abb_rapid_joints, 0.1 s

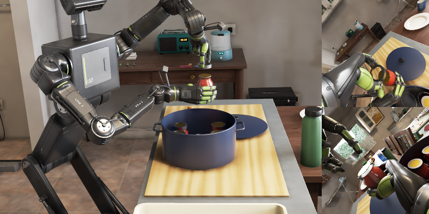R joints 47 -2 -72 94 -19 -42 144, 469 266 1024, 16 98 -11, 99 -15 4, 52, tips 15 12 124, 20 78 125, 3 79 125, -13 81 121, -28 83 109. L joints 133 25 -128 86 113 -114 151, 463 255 1130, 0 0 -100, 34 -94 0, 51, tips 15 -14 124, 24 -80 125, 6 -79 125, -10 -43 56, -22 -42 51. Torso joints 411. Base. Camera 1488 -1437 1634, -56 76 -33, 81 58 -5
T_ROB_R: MoveAbsJ [46.9,-1.6,-71.8,93.6,-18.7,-41.9,144.4], vmax, fine, tool0;
T_ROB_R: g_MoveTo 51.9;
T_ROB_R: Set_thumb [15.3,11.9,124.0];
T_ROB_R: Set_index [20.2,78.4,124.9];
T_ROB_R: Set_middle [3.3,79.1,124.7];
T_ROB_R: Set_ring [-12.9,81.3,121.4];
T_ROB_R: Set_little [-27.7,82.7,109.5];
T_ROB_L: MoveAbsJ [133.4,25.4,-127.5,86.0,113.1,-113.6,151.5], vmax, fine, tool0;
T_ROB_L: g_MoveTo 50.8;
T_ROB_L: Set_thumb [14.6,-13.6,124.3];
T_ROB_L: Set_index [23.9,-79.9,125.3];
T_ROB_L: Set_middle [5.8,-79.0,125.2];
T_ROB_L: Set_ring [-10.0,-43.1,56.0];
T_ROB_L: Set_little [-21.9,-42.0,51.1];
Set_torso [410.9];
Set_base [0.0,0.0,0.0];

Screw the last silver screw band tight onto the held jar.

T_ROB_R: MoveAbsJ [47.1,-1.6,-71.9,93.7,-18.4,-42.1,144.3], vmax, fine, tool0;
T_ROB_R: g_MoveTo 36.9;
T_ROB_R: Set_thumb [16.4,48.7,115.0];
T_ROB_R: Set_index [20.9,59.9,122.0];
T_ROB_R: Set_middle [4.7,68.9,122.9];
T_ROB_R: Set_ring [-12.7,76.3,121.3];
T_ROB_R: Set_little [-26.6,80.3,109.7];
T_ROB_L: MoveAbsJ [132.5,24.9,-127.6,84.7,113.4,-114.0,150.5], vmax, fine, tool0;
T_ROB_L: g_MoveTo 36.1;
T_ROB_L: Set_thumb [16.6,-37.9,119.5];
T_ROB_L: Set_index [22.7,-67.1,123.4];
T_ROB_L: Set_middle [5.7,-68.2,122.4];
T_ROB_L: Set_ring [-10.2,-43.4,55.8];
T_ROB_L: Set_little [-21.2,-41.2,50.8];
Set_base [0.1,-0.2,0.0];
